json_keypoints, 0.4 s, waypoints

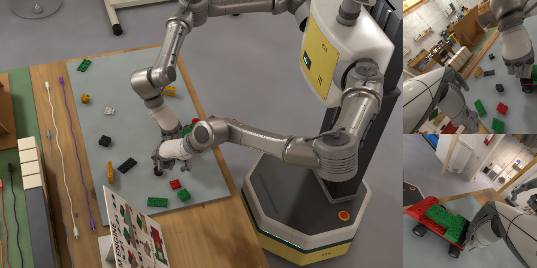R 646 55 70, 0 0 -100, -41 91 0, 0, tips 19 42 120, 19 59 122, 7 47 80, -11 44 71. L 691 234 163, 0 -1 -100, -90 43 -1, 34, tips 14 -16 126, 17 -86 127, 7 -47 80, -11 -44 71. Base. Camera 951 1218 1518, -22 -61 -76, -96 29 4
{"right": {"points": [645.2, 54.3, 190.3, 649.7, 45.6, 70.3, 641.4, 63.9, 70.3], "thumb": [18.5, 42.3, 119.7], "index": [19.5, 58.8, 122.2], "middle": [6.6, 47.3, 80.4], "ring": [-10.7, 43.6, 71.3]}, "left": {"points": [690.3, 234.4, 282.8, 666.2, 245.4, 162.7, 715.1, 222.2, 163.0], "thumb": [13.6, -15.8, 125.8], "index": [16.6, -85.6, 126.6], "middle": [7.1, -46.7, 80.0], "ring": [-10.8, -43.7, 71.2]}, "base": [0.0, 0.0, 0.000]}

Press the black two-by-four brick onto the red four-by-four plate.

{"right": {"points": [644.4, 54.6, 176.0, 648.6, 45.3, 56.1, 640.3, 63.5, 56.0], "thumb": [20.0, 60.0, 113.7], "index": [22.9, 40.7, 112.1], "middle": [6.6, 47.3, 76.4], "ring": [-10.6, 43.6, 67.0]}, "left": {"points": [691.6, 235.0, 282.3, 667.4, 245.8, 162.2, 716.2, 222.7, 162.4], "thumb": [13.5, -15.4, 125.5], "middle": [7.1, -46.8, 80.1], "ring": [-10.8, -43.9, 71.0]}}
